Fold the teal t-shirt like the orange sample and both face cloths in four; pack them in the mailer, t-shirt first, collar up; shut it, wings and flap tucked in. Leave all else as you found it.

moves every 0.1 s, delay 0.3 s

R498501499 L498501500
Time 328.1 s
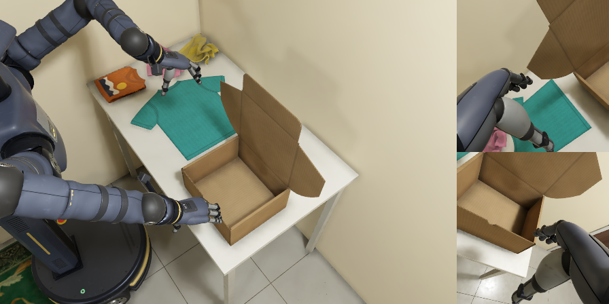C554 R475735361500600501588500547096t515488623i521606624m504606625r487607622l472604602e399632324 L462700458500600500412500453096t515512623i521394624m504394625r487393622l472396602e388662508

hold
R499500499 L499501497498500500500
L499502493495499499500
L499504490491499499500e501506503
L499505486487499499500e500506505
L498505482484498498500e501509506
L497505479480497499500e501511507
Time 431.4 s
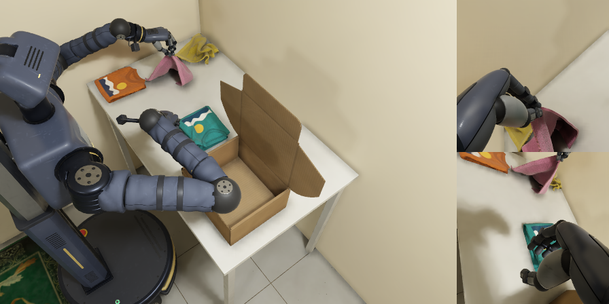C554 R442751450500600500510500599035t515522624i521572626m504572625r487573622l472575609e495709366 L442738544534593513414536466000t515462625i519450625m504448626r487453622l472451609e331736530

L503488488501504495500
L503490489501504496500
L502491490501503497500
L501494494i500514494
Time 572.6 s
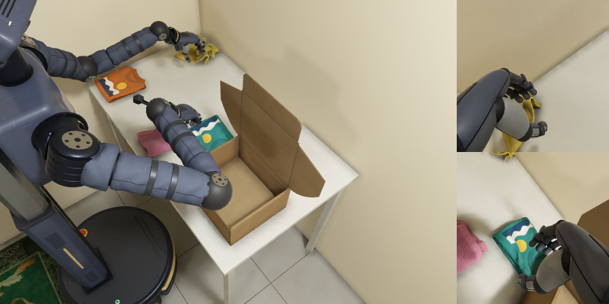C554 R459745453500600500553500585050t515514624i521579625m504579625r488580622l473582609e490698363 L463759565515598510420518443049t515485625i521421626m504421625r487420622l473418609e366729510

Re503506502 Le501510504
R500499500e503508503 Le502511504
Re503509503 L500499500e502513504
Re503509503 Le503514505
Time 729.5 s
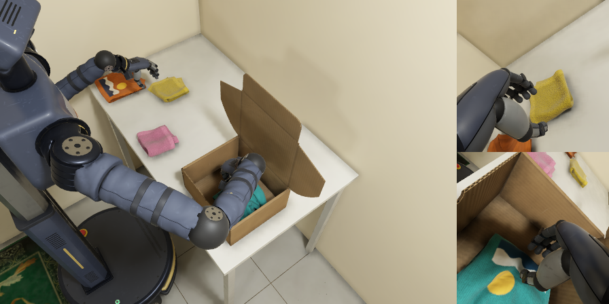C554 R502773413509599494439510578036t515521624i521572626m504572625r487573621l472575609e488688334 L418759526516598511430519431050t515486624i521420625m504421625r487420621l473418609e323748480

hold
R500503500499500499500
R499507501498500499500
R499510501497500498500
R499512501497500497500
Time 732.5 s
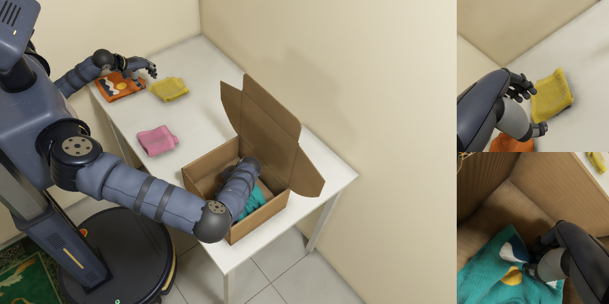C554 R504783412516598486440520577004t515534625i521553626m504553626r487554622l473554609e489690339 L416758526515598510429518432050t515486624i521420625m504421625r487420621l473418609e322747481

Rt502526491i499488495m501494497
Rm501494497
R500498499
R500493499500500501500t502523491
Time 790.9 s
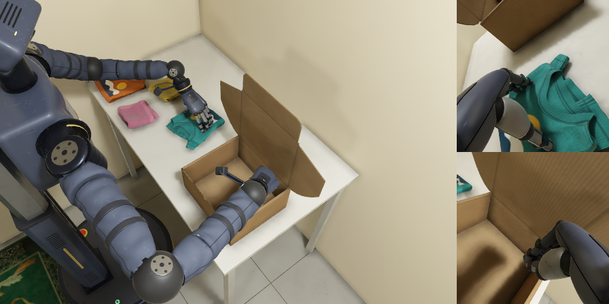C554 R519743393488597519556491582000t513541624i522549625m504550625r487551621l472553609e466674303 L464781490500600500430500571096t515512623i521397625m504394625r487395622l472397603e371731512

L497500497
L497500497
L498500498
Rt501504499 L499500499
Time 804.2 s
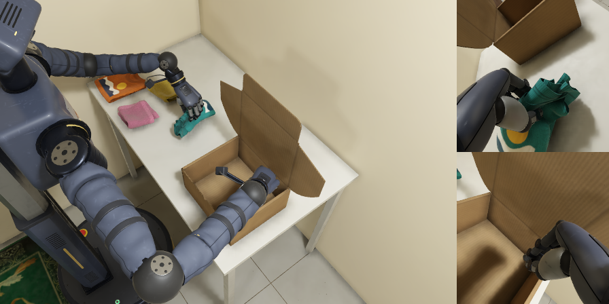C554 R519743393488597519556491582000t513541624i522549625m504551625r487551621l472553609e466674303 L460767486502600499430502571009t516463623i522439626m504440625r487442623l472443609e367729515

Lr501503499
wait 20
L498493498500499500500
L496486496500498500500
L494481494501497500500
L493479493501497500500
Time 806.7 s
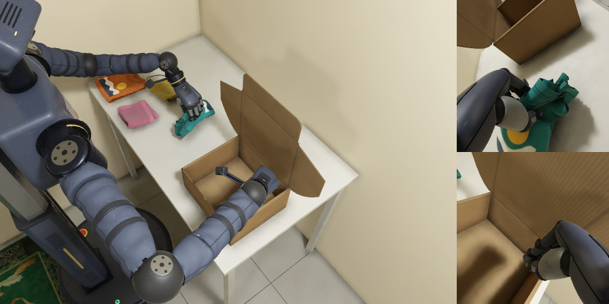C554 R519743393488597519556491582000t513541624i522549625m504551625r487551621l472553609e466674303 L460768486502600499430502571009t516463623i520438626m505440625r487443623l472444609e367729515

L492476492500496500500
L492474491500496500500
L492473491500496501500
L492473491500496501500
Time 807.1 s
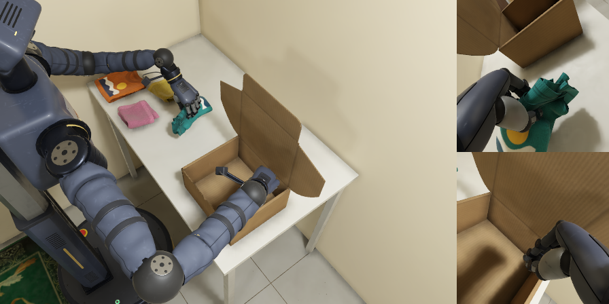C554 R519743393488597519556491582000t513541624i522549625m504551625r487551621l472553609e466674303 L458761484502600499428502569009t516463623i520439626m505440625r487443623l472444609e366728516

L491474490500495500500
L491475489500495500500
L492476490500496500500
L493478491500496500500
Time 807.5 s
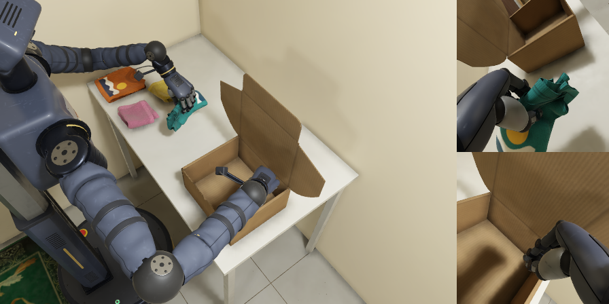C554 R519743393488597519556491582000t513541624i522549625m504551625r487551621l472553609e466674303 L455749480501600500423501564009t516463623i520439626m505440625r487443623l472444609e366726519

L494481492499497500500
L496485493499497500500
L498491496
hold
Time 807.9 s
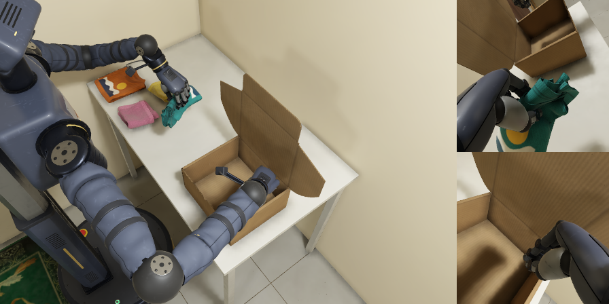C554 R519743393488597519556491582000t513541624i522549625m504551625r487551621l472553609e466674303 L451738476502600500419501558009t516463623i520439626m505440625r487443623l472444609e366724520

hold
hold
B500500497
B500500485
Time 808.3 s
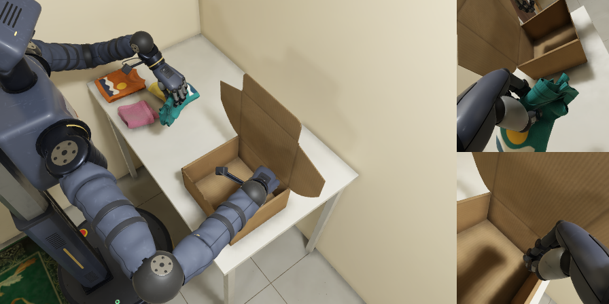C554 R519743393488597519556491582000t513541624i522549625m504551625r487551621l472553609e466674303 L450734474502600499417502556009t516463623i520439626m505440625r487443623l472444609e368723520

B500500468
R500500498 L500500498 B500500451
R500500497 B500500440
R500500497 B500500435
L499500498501500500500 B499500434
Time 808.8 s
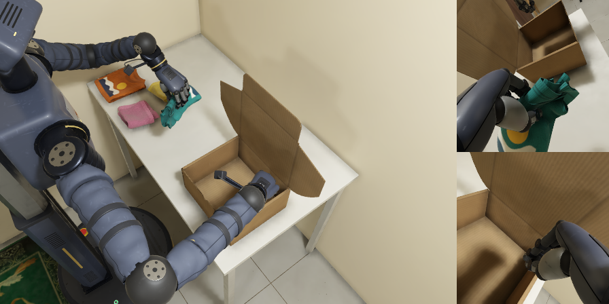C554 R518743386489598519560491580000t513541624i522549625m504551625r487551621l472553609e462674299 L453734470502600499420502560009t516463623i520439626m505440625r487443623l472444609e373723520

B499500439
B499500449
B500500464
R497499502 L497500501 B501500482
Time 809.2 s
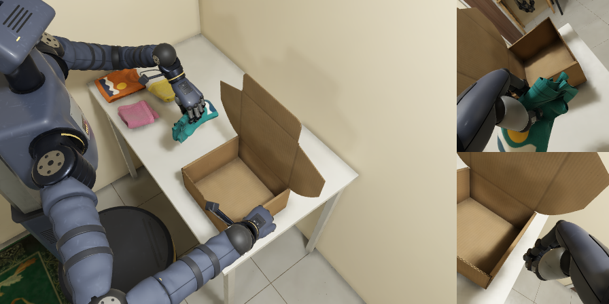C554 R515743358492598521574492567000t513541624i522549625m504551625r487551621l472553609e439674282 L466735453500600499433501574009t516463623i520439626m505440625r487443623l472444609e395723517

L500501503
R501501503 L500501503
R499501501
L497500499
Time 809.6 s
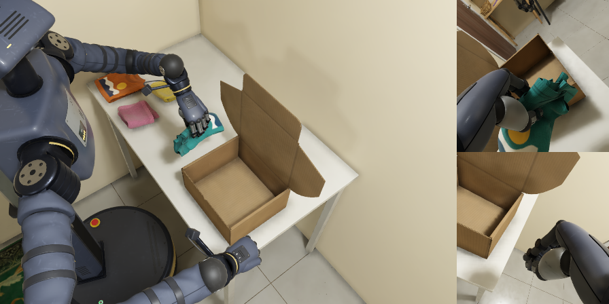C554 R506742340495597522581491558000t513541624i522549625m504551625r487551621l472553609e423675274 L469734440501600499442501581008t517463623i520438626m505440625r487443623l472444609e408723513

hold
hold
hold
hold
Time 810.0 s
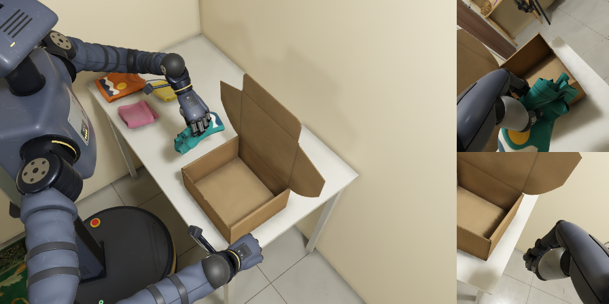C554 R507742342495597522581491558000t513541624i522549625m504551625r487551621l472553609e424675274 L469734441501600499441501581008t517463623i520438626m505440625r487443623l472444609e407723513

hold
hold
hold
hold
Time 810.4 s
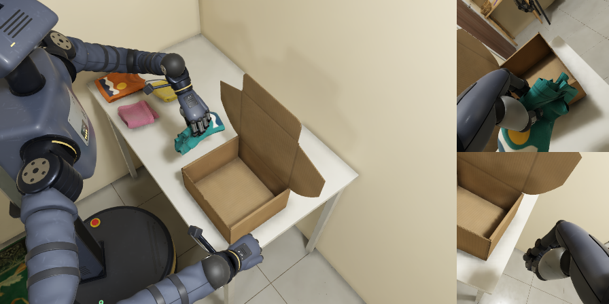C554 R507743342495597522581491558000t513541624i522549625m504551625r487551621l472553609e424675274 L470734441501600499441501581008t517463623i520438626m505440625r487443623l472444609e407723513

hold
hold
hold
hold
hold
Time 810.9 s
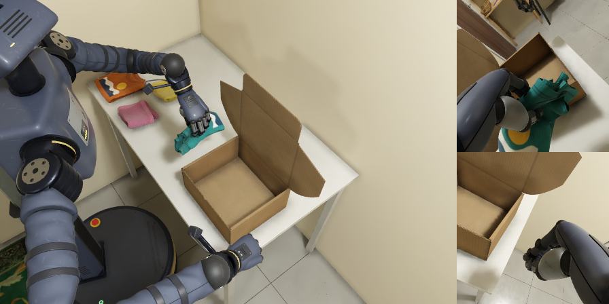C554 R507743342495597522581491558000t513541624i522549625m504551625r487551621l472553609e424675274 L470734441501600499441501581008t517463623i520438626m505440625r487443623l472444609e407723513

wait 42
L499500499
L503500495
L508500490
L511501486
L512501485
L513500484
L514500483
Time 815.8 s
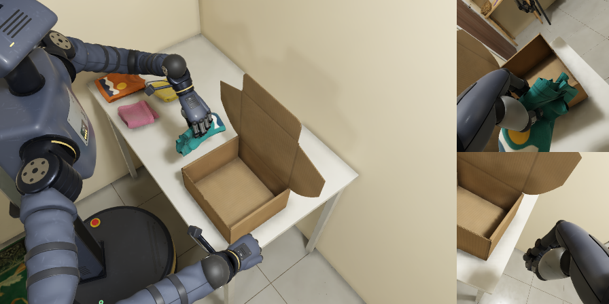C554 R507743342495598522581491558000t513541624i522549625m504551625r487551621l472553609e424675274 L471734440501600499441501581008t517463623i520438626m505440625r487443623l472444609e409723511

L515500481
L517500480
L518501479
L519500479
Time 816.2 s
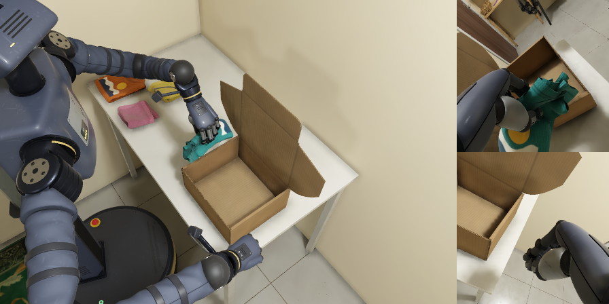C554 R507743342495598522581491558000t513541624i522549625m504551625r487551621l472553609e424675274 L478734433501600499442501581008t517463623i520438626m505440625r487443623l472444609e416723505

L520502477
L521504475
L520507475
L520509476
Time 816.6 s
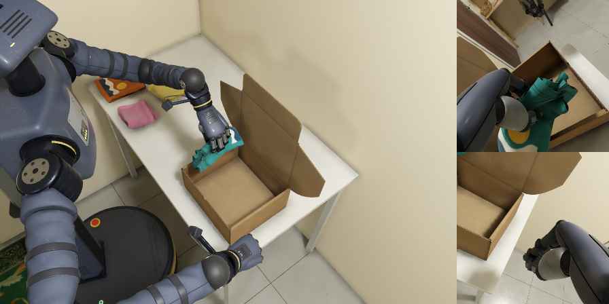C554 R507743342495598522581491558000t513541624i522549625m504551625r487551621l472553609e424675274 L486734424501600499442501581008t517463623i520438626m505440625r487443623l472444609e424722497

L516511480
L512514484
L508521489
L506527492
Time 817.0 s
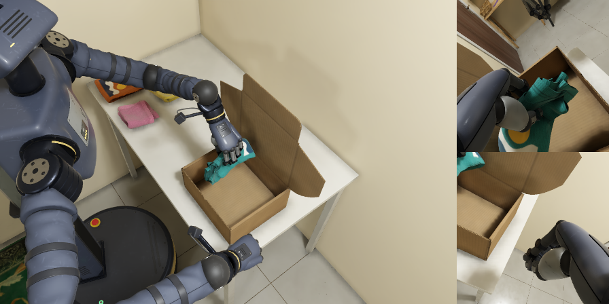C554 R507743341495598522581491558000t513541624i522549625m504551625r487551621l472553609e424675274 L496737413501600499442501581008t517463623i520438626m505440625r487443623l472444609e431720487

L504530495
L501531497
L499530498
L499528499
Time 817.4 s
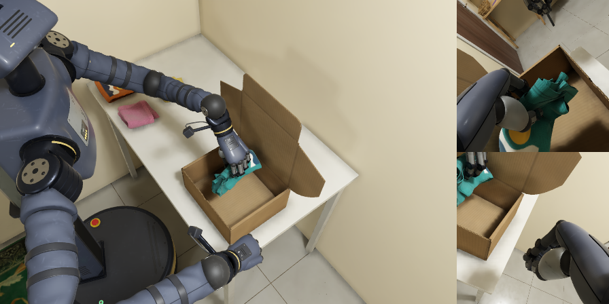C554 R507743341495597522581491558000t513541624i522549625m504551625r487551621l472553609e424675274 L501746408501600499442501581008t517463623i520438626m505440625r487443623l472444609e432721481

L498525500
L498524500
L498522500
L498520500
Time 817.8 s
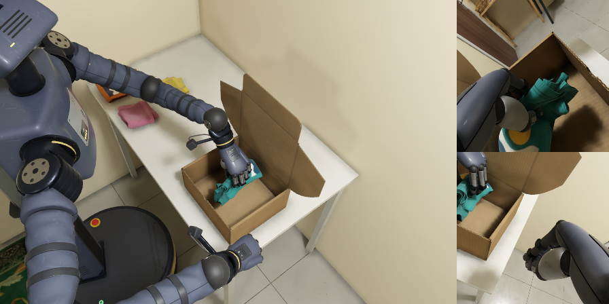C554 R507743341495597522581491558000t513541624i522549625m504551625r487551621l472553609e424675274 L502757407501600499442501581008t517463623i520438626m505440625r487443623l472444609e429726479

L499518500
L499516500
L498509500
hold
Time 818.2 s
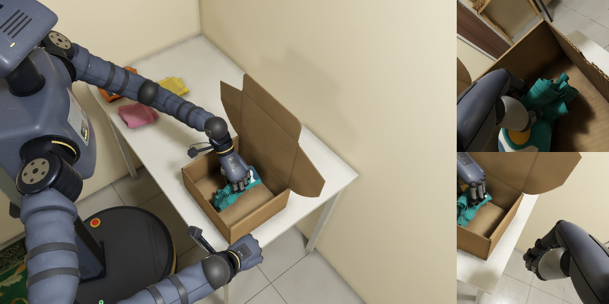C554 R507743341495597522581491558000t513541624i522549625m504551625r487551621l472553609e424675274 L502768407501600499442501581008t517463623i520438626m505440625r487443623l472444609e426729478

hold
hold
hold
L498500500
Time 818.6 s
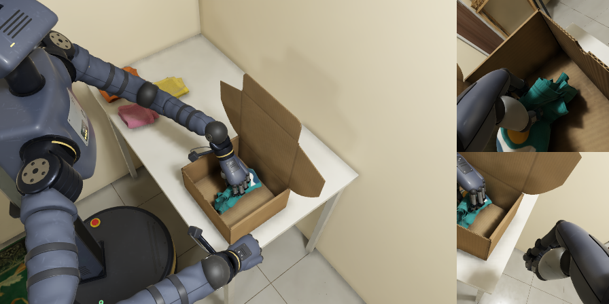C554 R507743341495597522581491558000t513541624i522549625m504551625r487551621l472553609e424675274 L502772407501600499441501581008t517463623i520438626m505440625r487443623l472444609e425730477

L497500500
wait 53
L498500501
L495499505
L492498509
L491500511
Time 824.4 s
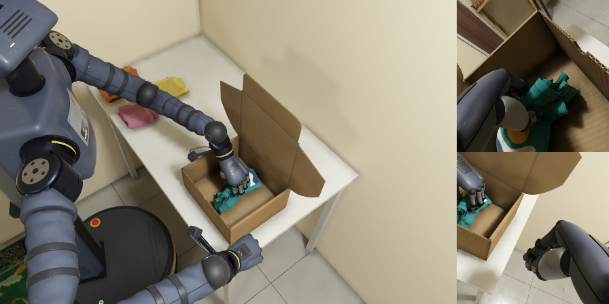C554 R507743342495597522581491558000t513541624i522549625m504551625r487551621l472553609e424675274 L501772407501600499441501581008t517463623i520438626m505440625r487443623l472444609e425730478

L492504510
L494508506
L498509502
L501508498
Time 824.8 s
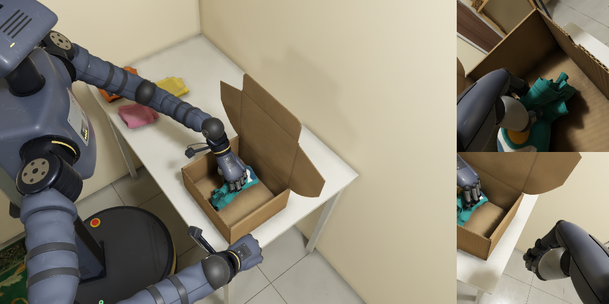C554 R507743342495597522581491558000t513541624i522549625m504551625r487551621l472553609e424675274 L499772411501600499441501581008t517463623i520438626m505440625r487443623l472444609e423731481

L502505494
L503504493
L504504492
L504504491
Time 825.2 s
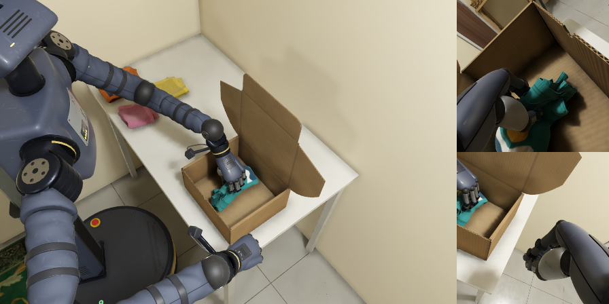C554 R507743342495597522581491558000t513541624i522549625m504551625r487551621l472553609e424675274 L499776411501600499441501581008t517463623i520438626m505440625r487443623l472444609e421732481

L504503491
L504503492
L503502494
L501502496
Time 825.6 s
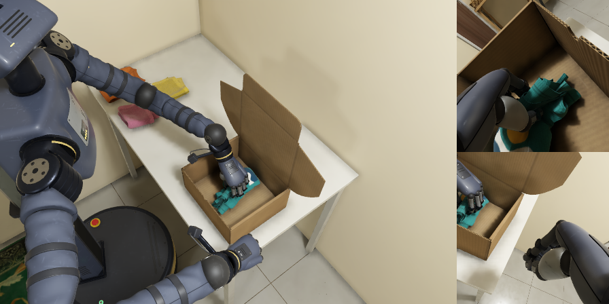C554 R507743342495597522581491558000t513541624i522549625m504551625r487551621l472553609e424675274 L501777408501600499441501581008t517463623i520438626m505440625r487443622l472444609e423732478

hold
hold
hold
hold
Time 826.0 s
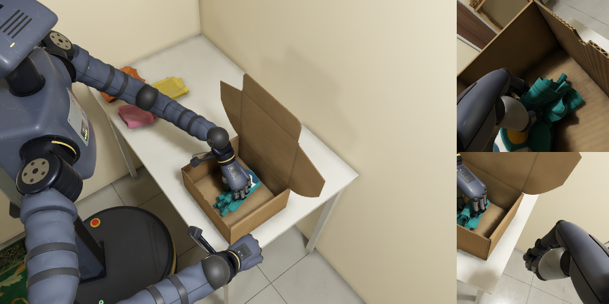C554 R507743341495597522581491558000t513541624i522549625m504551625r487551621l472553609e424675274 L503778406501600499442501581008t517463623i520438626m505440625r487443622l472444609e425731475

L498500500
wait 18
L498502500
L498504501
L497506502
L496506503
L495505504
L495505504
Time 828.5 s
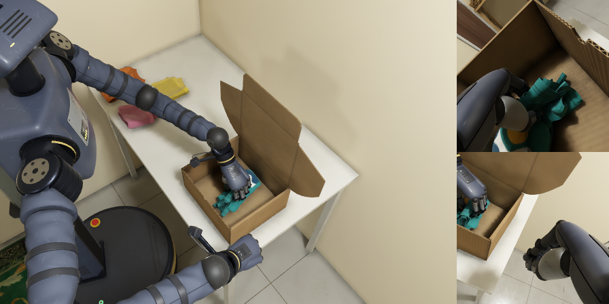C554 R507743342495597522581491558000t513541624i522549625m504551625r487551621l472553609e424675274 L503779406501600499441501581008t517463623i520438626m505440625r487443622l472444609e425731475

L496506503
L497506502
L498505501
hold
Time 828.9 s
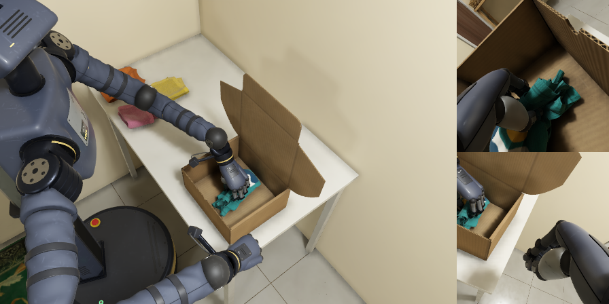C554 R507743341495597522581491558000t513541624i522549625m504551625r487551621l472553609e424675274 L502780407501600499441502581008t517463623i520438626m505440625r487443622l472444609e423732476

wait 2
Lt502473488m500508497
L498503500t500486494i500508497m499499499r500494501l499493502
Lt499512501i501488500m499484501r500479501l497479503
Lt498531501i501475500m500474500r500475500l500470500
Lt498535501i500473499m500477500r501474498l501478499
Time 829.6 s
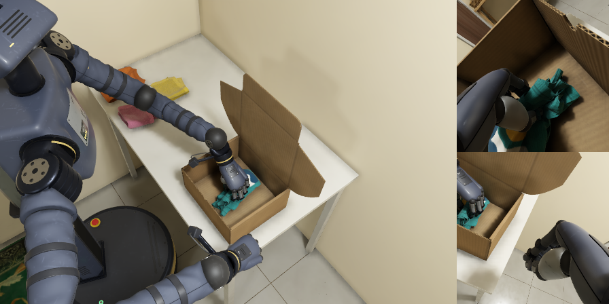C554 R507743341495597522581491558000t513541624i522549625m504551625r487551621l472553609e424675274 L502781407502600499441502581008t517463623i520438626m505440625r487443622l472444609e423732476

Lt499532499i500477499m500484500r500485498l502487498
Lt500522497i500490499m500493500l502494499
Lt500514497i500499500l501495498
Lt500504500m500501500r500502500l500499500
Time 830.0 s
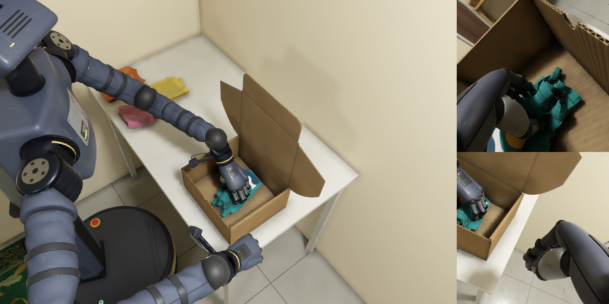C554 R507743342495597522581491558000t513541624i522549625m504551625r487551621l472553609e424675274 L502782407501600499441501581053t515485625i521417626m504417625r487418623l471416610e423732476

Lt500488502i500505501m500503500r500505500l500503500
L499501500t500477502i500508500m500505499
Lt501470500i500512500m500506499
L498501500499500500500t501478499m500505499r500502500l500502500
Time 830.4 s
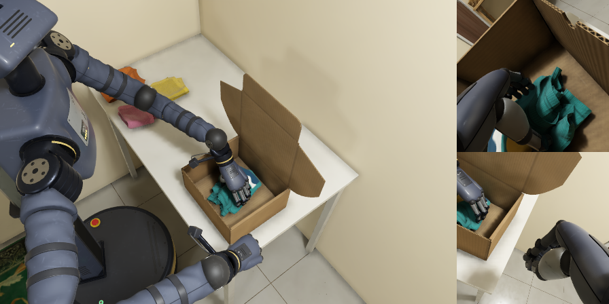C554 R507743342495597522581491558000t513541624i522549625m504551625r487551621l472553609e424675274 L501782407501600499441501581081t515506622i521408625m504411626r487411622l473409609e423732476

Lt501488499i500508500m500507500r500507500l500506500
Lt500496499i500506500m500508500r500511500l500510500
Lt500499500m500507501r500511500l500510500
Lt499500500i500503500m500505500r500508500l500508500
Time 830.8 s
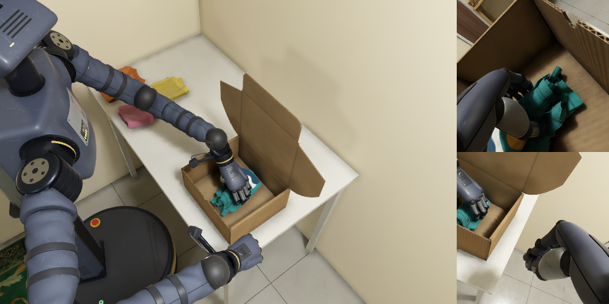C554 R507743342495597522581491558000t513541624i522549625m504551625r487551621l472553609e424675274 L501782408501600499441501581046t516479624i521420625m504417625r487416622l473414609e423732476

Lt500501500i500502500m500504500r500506500l500505500
Li500502500l500504500
Lt500501500r500503500
Lm500501500
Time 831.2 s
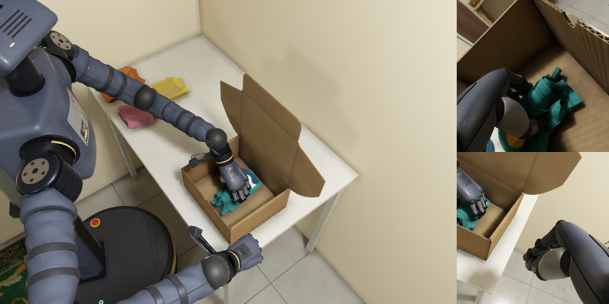C554 R507743342495597522581491558000t513541624i522549625m504551625r487551621l472553609e424675274 L501782408501600499441502581037t516477624i521425625m504425625r487427622l473426609e423733476

Lr500502500l500501500
hold
Lm500501500l500501500
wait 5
Lt500501500
hold
hold
hold
hold
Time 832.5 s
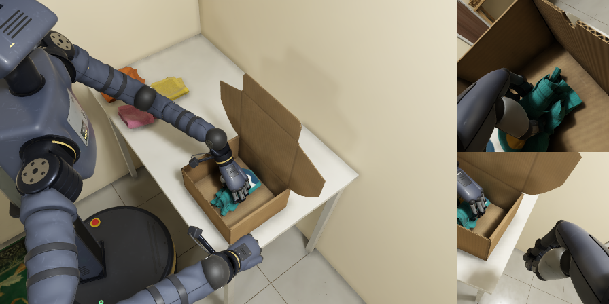C554 R507743341495597522581491558000t513541624i522549625m504551625r487551621l472553609e424675274 L501782407501600499441502581036t515478624i521426625m504428625r487432622l473430609e423733476

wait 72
L498500500498500498500t500501501i500499500m500500501
L498499501496500496500t499510502i500491502m500491502r500490502l499490501
L498499501494500496500t499524502i500479502m500477502r500476502l499477498
L498499501494500496500t500529500i500472499m500468500r501470501l500472495
L498500501495500496500t500527496i500480497m500475498l500478494
L498500501496500497500t501520494i500488497m500486498r500483497l500487494
